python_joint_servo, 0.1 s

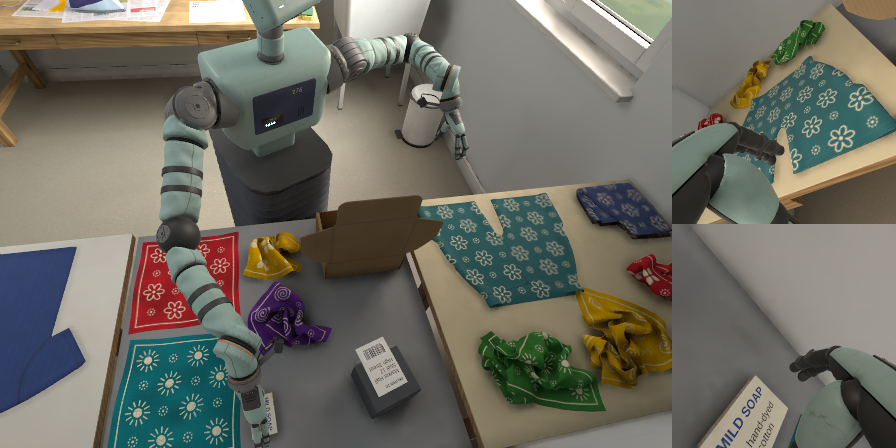R joints 56 42 -28 50 54 -66 49, 681 -404 828, 0 0 -100, 94 -34 0, 81, tips 13 -22 97, 18 98 99, 3 99 100. L joints -21 77 35 131 93 -82 52, 370 420 982, 0 0 -100, -100 0 0, 81, tips 13 10 103, 18 -89 104, 3 -90 105. Torso joints 235. Base. Camera 845 -386 1704, -46 38 -80, 56 82 6
right.servo_j([0.969, 0.736, -0.488, 0.877, 0.939, -1.156, 0.862])
right.gripper.move(0.081)
right.move_thumb(0.013, -0.022, 0.097)
right.move_index(0.018, 0.098, 0.099)
right.move_middle(0.003, 0.099, 0.100)
left.servo_j([-0.364, 1.335, 0.617, 2.282, 1.626, -1.430, 0.916])
left.gripper.move(0.081)
left.move_thumb(0.013, 0.010, 0.103)
left.move_index(0.018, -0.089, 0.104)
left.move_middle(0.003, -0.090, 0.105)
torso.move(0.235)
base.move(0.000, 0.000, 0.000)

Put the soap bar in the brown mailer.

right.servo_j([0.962, 0.708, -0.500, 0.822, 0.906, -1.085, 0.837])
right.move_thumb(0.013, -0.021, 0.097)
